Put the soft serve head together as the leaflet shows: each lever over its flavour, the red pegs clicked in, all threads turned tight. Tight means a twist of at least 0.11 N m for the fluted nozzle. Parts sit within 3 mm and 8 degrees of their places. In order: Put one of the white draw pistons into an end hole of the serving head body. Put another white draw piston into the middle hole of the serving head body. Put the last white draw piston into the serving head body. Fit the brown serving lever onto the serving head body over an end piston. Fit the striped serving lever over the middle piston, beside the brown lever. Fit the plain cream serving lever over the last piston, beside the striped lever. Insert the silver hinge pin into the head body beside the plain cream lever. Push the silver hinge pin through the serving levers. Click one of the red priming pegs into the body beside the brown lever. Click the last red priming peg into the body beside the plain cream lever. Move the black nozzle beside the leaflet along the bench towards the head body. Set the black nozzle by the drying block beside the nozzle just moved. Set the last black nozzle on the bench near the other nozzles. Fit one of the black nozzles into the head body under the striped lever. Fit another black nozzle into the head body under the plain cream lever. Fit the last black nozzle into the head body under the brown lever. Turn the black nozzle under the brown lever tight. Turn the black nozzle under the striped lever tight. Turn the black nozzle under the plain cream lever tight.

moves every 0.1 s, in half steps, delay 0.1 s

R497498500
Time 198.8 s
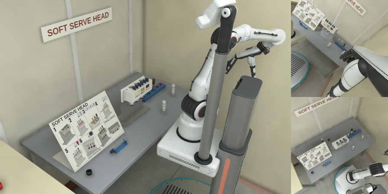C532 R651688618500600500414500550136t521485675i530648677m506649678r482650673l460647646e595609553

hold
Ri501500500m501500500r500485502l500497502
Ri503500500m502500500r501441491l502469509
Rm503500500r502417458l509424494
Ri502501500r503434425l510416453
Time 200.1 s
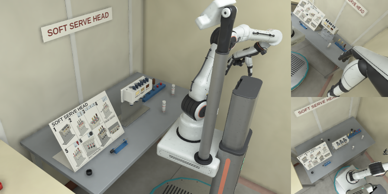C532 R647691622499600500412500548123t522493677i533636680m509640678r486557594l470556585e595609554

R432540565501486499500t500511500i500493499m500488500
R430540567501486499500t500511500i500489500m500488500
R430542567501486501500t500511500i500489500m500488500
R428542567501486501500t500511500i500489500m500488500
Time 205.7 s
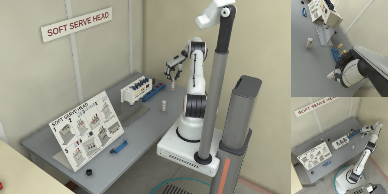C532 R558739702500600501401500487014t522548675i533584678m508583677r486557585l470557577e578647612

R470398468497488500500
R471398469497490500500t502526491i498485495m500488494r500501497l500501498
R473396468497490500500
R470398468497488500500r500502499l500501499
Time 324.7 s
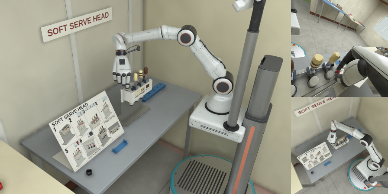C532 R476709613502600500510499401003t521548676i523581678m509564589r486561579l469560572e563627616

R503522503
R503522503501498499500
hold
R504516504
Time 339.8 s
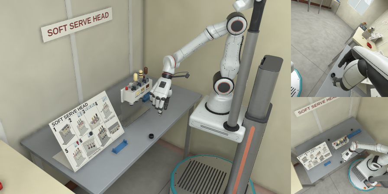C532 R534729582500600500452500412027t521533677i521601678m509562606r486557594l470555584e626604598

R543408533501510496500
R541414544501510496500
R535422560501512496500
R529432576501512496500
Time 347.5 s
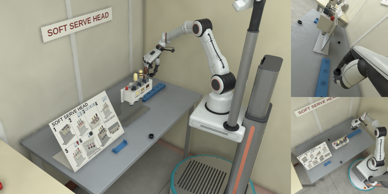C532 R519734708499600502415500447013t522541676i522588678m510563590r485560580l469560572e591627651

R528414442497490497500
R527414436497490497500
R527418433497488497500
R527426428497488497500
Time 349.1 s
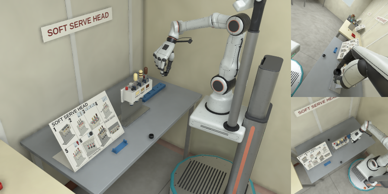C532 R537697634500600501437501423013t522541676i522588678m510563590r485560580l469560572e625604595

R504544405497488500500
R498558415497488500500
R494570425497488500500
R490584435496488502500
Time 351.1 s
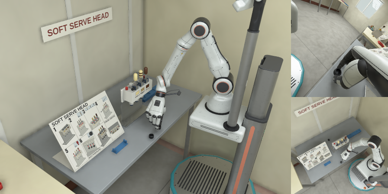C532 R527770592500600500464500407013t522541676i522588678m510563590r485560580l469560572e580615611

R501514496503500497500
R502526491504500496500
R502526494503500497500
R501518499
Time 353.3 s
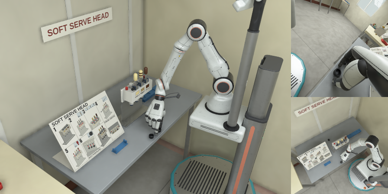C532 R527775591503600502464503407028t521532677i522602678m509561599r486558588l469555582e575617611

Ri499505501m500500503r500500503l501500501
R500498500i499504501m500500503r500500503
R500474500i499503501m500501502
R499442501r500499502
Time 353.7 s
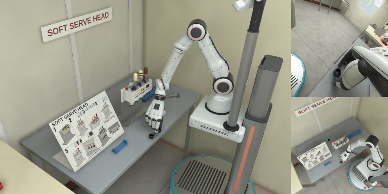C532 R527775591503600502465503407029t521533677i521605679m509561604r486558592l470555584e575617611

R495412506501504501500i500495499
R492398512500508500500i501494499
R491392516499510499500
R490392518500510497500i500497500
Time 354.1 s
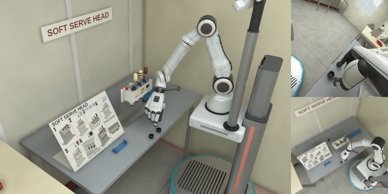C532 R526759592502600502462503408028t521533677i521603678m509562605r486557594l470555584e590610607

R490392518501510499500
R490392518501510499500
R490392518499510499500
R488392516499508499500
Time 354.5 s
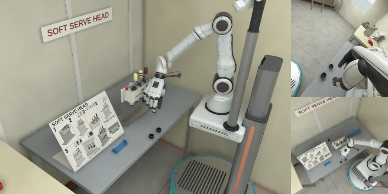C532 R523736595501600502455503411027t521533677i521601678m509562605r486557594l470555584e608604603

R488394516500508497500
R490392518500510497500
R490392518500510497500
R490392518499510499500
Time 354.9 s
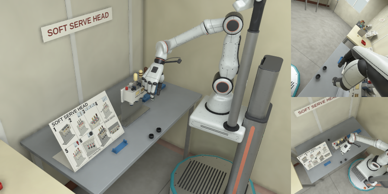C532 R521713598502600502449502414027t521533677i521601678m509562605r486557594l470555584e620604599

R490390518500510500500
R490390518501510499500
R490394518500510497500
R488394519499510499500
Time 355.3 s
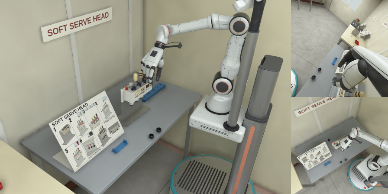C532 R518689602501600502442502418027t521533677i521601678m509562605r486557594l470555584e627604596

R483394525500510500500
R481396531500510500500
R473406540500510497500
R465412552499512499500
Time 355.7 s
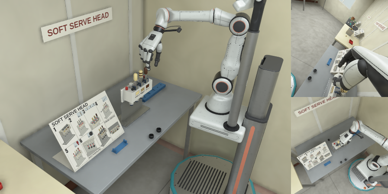C532 R515667607501600501436502423027t521533677i521601678m509562605r486557594l470555584e626604596

R454430567500512500500
R449450575500512500500
R443474583500512500500
R440498589501512501500
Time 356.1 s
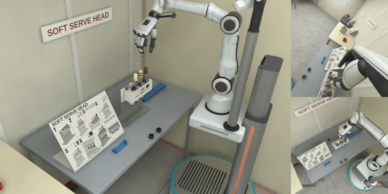C532 R505651619501600500430501429027t521533677i521601678m509562605r486557594l470555584e615604602

R440524586501510501500
R445544580501512501500
R455566569501512501500
R461582559501512501500
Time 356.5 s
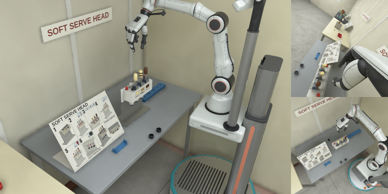C532 R492655637502600500424501435027t521533677i521601678m509562605r486557594l470555584e600607611

R470592546503512503500
R478596537502512504500
R483600528502510504500
R486604525502510504500
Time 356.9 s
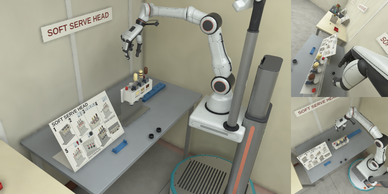C532 R485674647502600500419502441027t521533677i521601678m509562605r486557594l470555584e594609616

R487608523503510503500
R487606523503510503500
R489606522500510503500
R489604522500510503500
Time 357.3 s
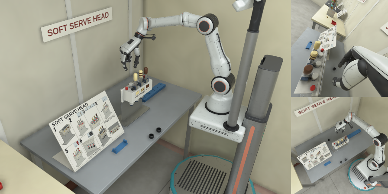C532 R481697653502600500415501447027t521533677i521601678m509562605r486557594l470555584e590612619

R489606522503510503500
R490606520503510503500
R490602520502510504500
R490598520500510503500
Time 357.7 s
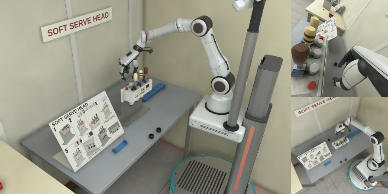C532 R478719657501600500411501454027t521533677i521601678m509562605r486557594l470555584e583616624

R492580515501508501500
R495560512503506503500
R498530506
R501510501
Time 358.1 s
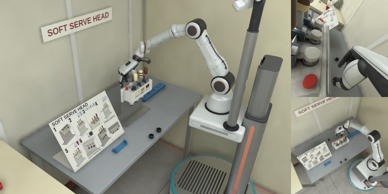C532 R475737661501600500409501459027t521533677i521601678m509562605r486557594l470555584e577621629

hold
R503498500
hold
hold
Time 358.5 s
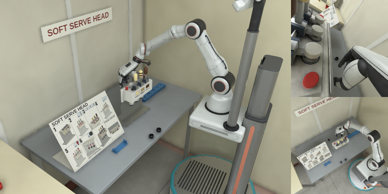C532 R475738661500600500409500459027t521533677i521601678m509562605r486557594l470555584e577622629

hold
R503498500
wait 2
B502503500
B509511500
R501500499 B519521500
B529532500
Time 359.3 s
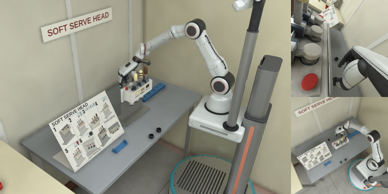C532 R473738660500600500409500459027t521533677i521601678m509562605r486557594l470555584e575622628

B535539499
B538543499
B537542500
B535539500
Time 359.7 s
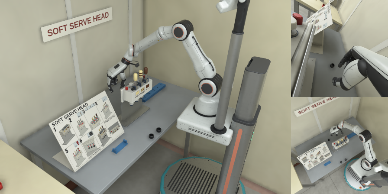C532 R453739654500600500409500459027t521533677i521601678m509562605r486557594l470555584e554622622

B530533500
B522525500
B512513500
hold
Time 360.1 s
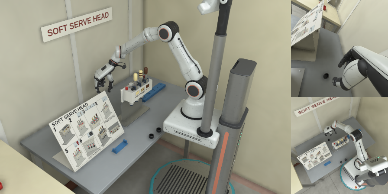C532 R434739648500600501409501459027t521533677i521601678m509562605r486557594l470555584e536621616

hold
hold
hold
R501530498
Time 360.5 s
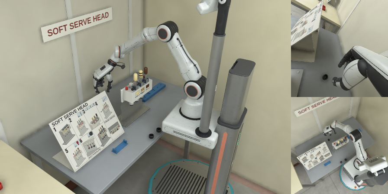C532 R433738648500600500409500459027t521533677i521601678m509562605r486557594l470555584e535621616

R503560500
R503588497
R503594497
R503582497
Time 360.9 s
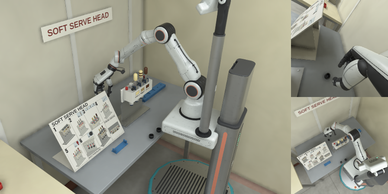C532 R433750648500600500409500459027t521533677i521601678m509562605r486557594l470555584e530626619

R501558499
R501530499
hold
hold
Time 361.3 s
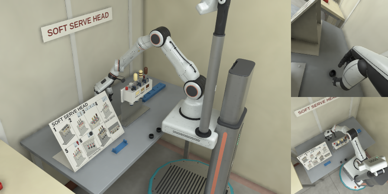C532 R433763647500600500409500459027t521533677i521601678m509562605r486557594l470555584e526631622

hold
R498524496
R495548493
R498556493
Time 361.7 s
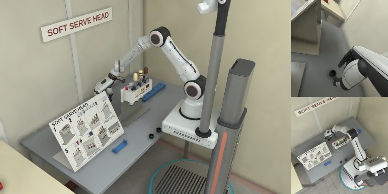C532 R433765647500600500409500459027t521533677i521601678m509562605r486557594l470555584e525632622

R500544497
R503524500
R503508500
hold
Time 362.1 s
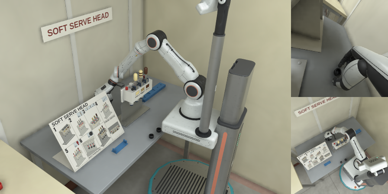C532 R432775646500600500409500459027t521533677i521601678m509562605r486557594l470555584e521637624

hold
Rt500503500i500497500
Rt500508500i500491500
Rt500512500i501487500
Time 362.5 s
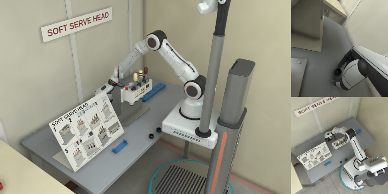C532 R432775646500600500409500459025t522535677i521599678m509562605r486557594l470555584e521637624

Rt500502499i500498499
Rt500505499i500495499m500500498r500500498l500500499
Rt501509498i501491498m500499495r500500496l500500496
Rt501511498i501489498r500500496l501501496
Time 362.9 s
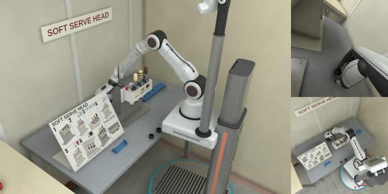C532 R432775646500600500409500459014t521542676i522591678m509562604r486557593l470555584e521637624

Ri501490497m500500495r500500496l501501496
Rt501512497i502489497m500500495r500500496l501501496
Rm500500496r500501496
Ri501490497m500500496r500501496l500501497
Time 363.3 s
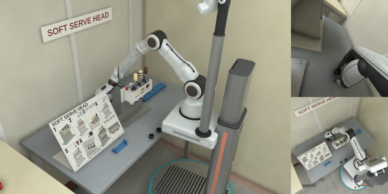C532 R432775646500600500409500459012t522542676i522589678m509562597r486557587l470557578e521637624

R503492500m500500496r500501496l500501497
R503470500m500500496r499501496l500501497
R504442501m500500496r499501497l500501497
R513416503
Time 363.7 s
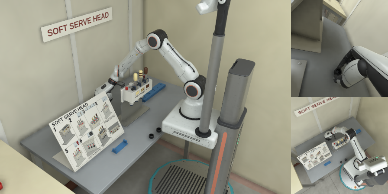C532 R432771646500600500409500459012t522543676i522590678m510562592r486558582l469558574e522636624

R521404503499500499500m500502498r500502498l500501499
R527400503
R529398504
R530400505m499501499r499502499
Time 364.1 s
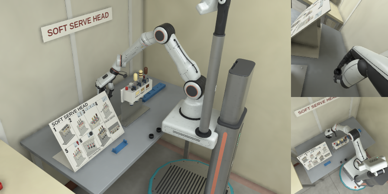C532 R437751647499600500409499460013t522543676i522590678m510564590r486560580l469559572e531625619

R530400505
R529400504
R529398504
R530398505
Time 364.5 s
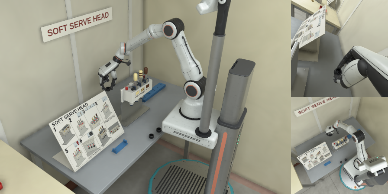C532 R443729648499600501409499460013t522543676i522590678m509564589r485561579l469559572e542616613

R530396505
R531398504
R530400505
R530400505
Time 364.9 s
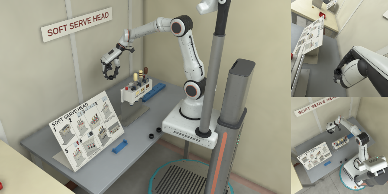C532 R449708649499600500408499460013t522543676i522590678m509564589r485561579l469559572e552610606

R530398505
R530396502
R529398504
R530400505
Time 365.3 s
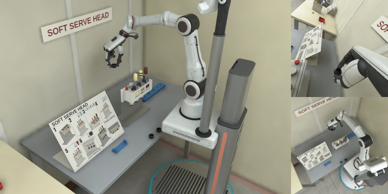C532 R455686650499600500409499460013t521543676i522590678m509564589r485561579l469559572e560607601

R529406504
R521424503
R516444503
R510470501
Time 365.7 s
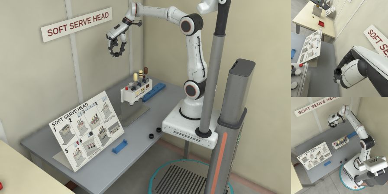C532 R460668651499600500408500460013t521543676i522590678m509564589r485561579l469559572e564606599

hold
hold
hold
hold
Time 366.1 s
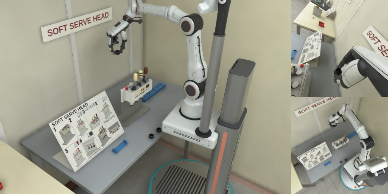C532 R461666651500600500409500460013t521543676i522590678m509564589r485561579l469559572e564606599

R503498500 B494500500
B482501500
B469503500
B458504500
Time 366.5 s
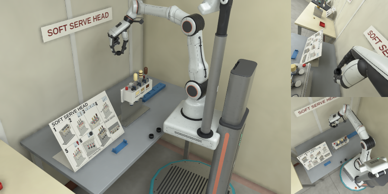C532 R464666648501600500409501460013t521543676i522590678m509564589r485561579l469559572e567606597

B449504500
B442504500
B438505500
B436505500
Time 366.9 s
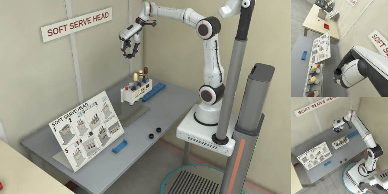C532 R484666635501600500409500460013t521543676i522590678m509564589r485561579l469559572e584606585

B436505500
R503498500 B440505500
B445505500
B453504501
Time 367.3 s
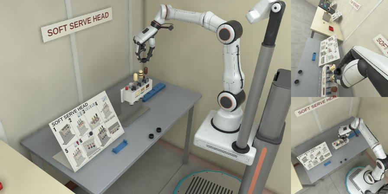C532 R505666619500600500409500460013t521543676i522590678m509564589r485561579l469559572e606606569

B464503501
B475502500
B488501500
hold
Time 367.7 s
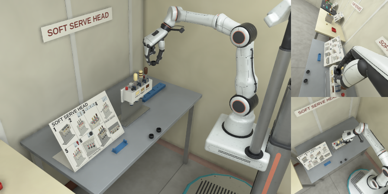C532 R517666611500600500409500460013t521543676i522590678m509564589r485561579l469559572e620606560

hold
hold
hold
R511526499t500511497
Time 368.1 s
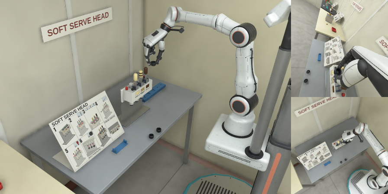C532 R517666611500600500409500459013t521543676i522590678m509564589r485561579l469559572e620606559

R519560503
R526586504
R530594505
R531600504
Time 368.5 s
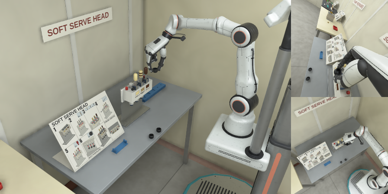C532 R520680612501600500409500459013t521543676i522590678m509565589r485561579l469559572e621605559

R530600505
R531602504
R531600504
R531602504
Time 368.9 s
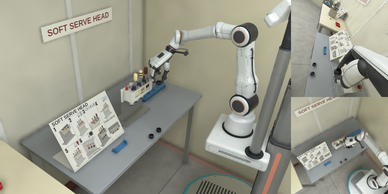C532 R527703613500600499409500459013t521543676i522590678m509564589r485561579l469559572e622606560

R530602505
R531604504
R531602504
R531602504
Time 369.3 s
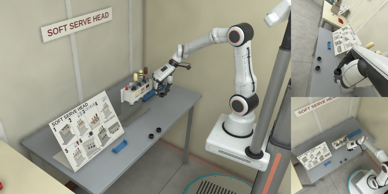C532 R533725614500600499409500459013t521543676i522590678m509565589r485561579l469559572e618607565

R530600505
R531602504
R531602504
R530600502
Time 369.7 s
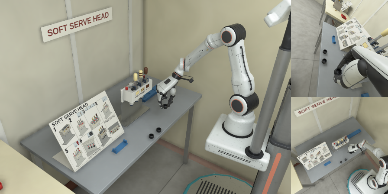C532 R539748615500600499409500459013t521543676i522590678m509564589r485561579l469559572e613611574

R529596504
R523576504
R517554502
R510526501
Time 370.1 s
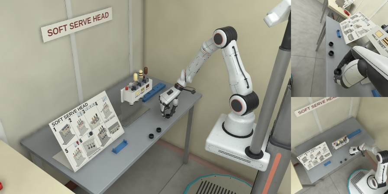C532 R544767616500600499409500459013t521543676i522590678m509564589r485561579l469559572e607618586

hold
R501496499
hold
hold
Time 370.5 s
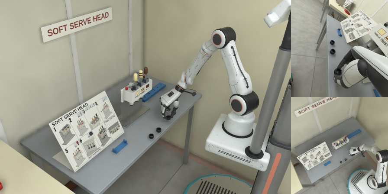C532 R545769616500600500409500459013t521543676i522590678m509564589r485561579l469559572e606620588

hold
R500500500
R499500499t502511497
hold
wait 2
